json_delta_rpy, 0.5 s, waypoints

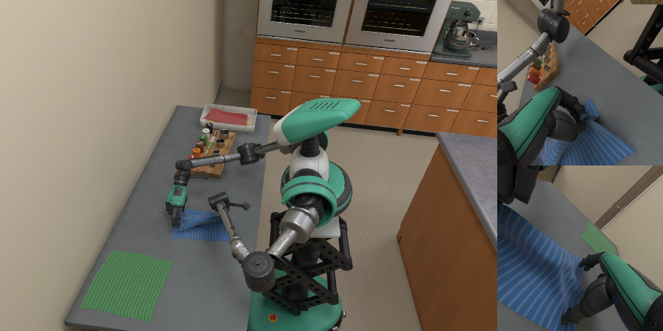R 548 81 23, 5 17 -98, 0 99 17, 93, tips 16 -9 124, 24 100 125, 6 99 125, -10 40 66, -21 39 60. L 359 85 59, 4 0 -100, 0 100 0, 0, tips 14 -42 122, 24 -55 125, 6 -55 124, -10 -43 56, -22 -42 51. Base. Camera 223 1144 1190, 4 -78 -62, -99 -10 7

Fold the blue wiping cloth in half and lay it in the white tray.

{"right": {"position": {"x": -2.6, "y": -16.7, "z": -3.2}, "rotation": {"roll": 0.1, "pitch": 0.2, "yaw": 0.0}, "grip": 0.99, "thumb": {"thumb_x": 0.0, "thumb_y": -3.0, "thumb_z": -1.0}, "index": {"index_x": -0.1, "index_y": -0.6, "index_z": 0.0}, "middle": {"middle_x": -0.1, "middle_y": 0.2, "middle_z": 0.0}, "ring": {"ring_x": -0.1, "ring_y": 0.1, "ring_z": -0.4}, "little": {"little_x": 0.2, "little_y": 0.0, "little_z": -0.1}}, "left": {"position": {"x": 0.3, "y": -4.7, "z": -0.3}, "thumb": {"thumb_x": 2.3, "thumb_y": -12.0, "thumb_z": -4.9}, "index": {"index_x": -1.2, "index_y": 6.7, "index_z": -2.2}, "middle": {"middle_x": -0.3, "middle_y": 5.9, "middle_z": -2.8}, "ring": {"ring_x": -0.4, "ring_y": 0.5, "ring_z": 0.3}, "little": {"little_x": 0.5, "little_y": 0.2, "little_z": 0.3}}, "base": {"forward": 0.0, "left": 0.1, "turn_left": 0.0}}
